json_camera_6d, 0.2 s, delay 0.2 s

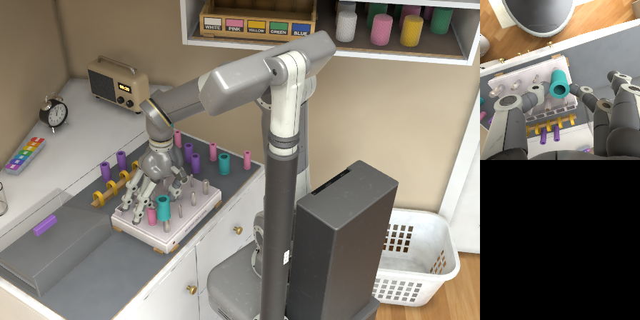R -211 105 1475, -7 81 59, -79 32 -52, 32, tips 0 -30 176, 30 95 176, 0 25 178, -30 95 176. Base. Camera 1986, 1 -78 -62
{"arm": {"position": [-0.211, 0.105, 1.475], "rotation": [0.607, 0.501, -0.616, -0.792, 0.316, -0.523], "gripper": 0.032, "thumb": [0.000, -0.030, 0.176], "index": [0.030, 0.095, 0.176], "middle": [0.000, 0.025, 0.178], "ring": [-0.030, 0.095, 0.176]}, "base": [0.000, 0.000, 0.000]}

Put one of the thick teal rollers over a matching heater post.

{"arm": {"position": [-0.208, 0.104, 1.480], "rotation": [0.606, 0.502, -0.617, -0.793, 0.323, -0.516], "gripper": 0.017, "thumb": [0.000, -0.019, 0.173], "index": [0.030, 0.094, 0.176], "middle": [0.000, 0.009, 0.173], "ring": [-0.030, 0.094, 0.176]}, "base": [0.000, 0.000, 0.000]}
